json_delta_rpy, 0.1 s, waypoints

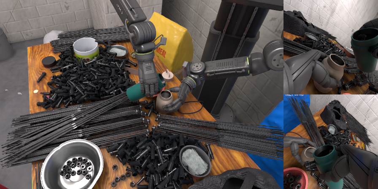R 385 -252 145, -18 -12 -98, 76 61 -21, 53, tips 16 6 105, 17 71 105, 3 72 105, -11 70 102, -23 63 91. L 356 -199 50, 47 -81 -35, -87 -50 0, 59, tips 13 -4 104, 18 -75 105, 4 -77 105, -10 -77 102, -23 -74 92. Camera 872 -88 703, -60 -24 -76, -38 92 1

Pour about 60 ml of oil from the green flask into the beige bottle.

{"right": {"position": {"x": 2.0, "y": 2.5, "z": -4.0}, "rotation": {"roll": -6.5, "pitch": -2.0, "yaw": 4.4}, "grip": 0.48, "thumb": {"thumb_x": 1.8, "thumb_y": 51.0, "thumb_z": -19.1}, "index": {"index_x": -0.8, "index_y": -29.5, "index_z": -7.0}, "middle": {"middle_x": 0.9, "middle_y": -18.5, "middle_z": -4.2}, "ring": {"ring_x": 0.3, "ring_y": -6.1, "ring_z": 0.0}, "little": {"little_x": 0.0, "little_y": 0.6, "little_z": 0.0}}, "left": {"position": {"x": 0.3, "y": 0.2, "z": 0.1}, "rotation": {"roll": -0.2, "pitch": 0.0, "yaw": 0.0}, "grip": 0.55, "thumb": {"thumb_x": 1.4, "thumb_y": -48.0, "thumb_z": -15.0}, "index": {"index_x": -1.2, "index_y": 26.2, "index_z": -2.9}, "middle": {"middle_x": -0.3, "middle_y": 15.8, "middle_z": -2.0}, "ring": {"ring_x": 0.9, "ring_y": 8.0, "ring_z": 0.1}, "little": {"little_x": 0.9, "little_y": 1.7, "little_z": -0.2}}}
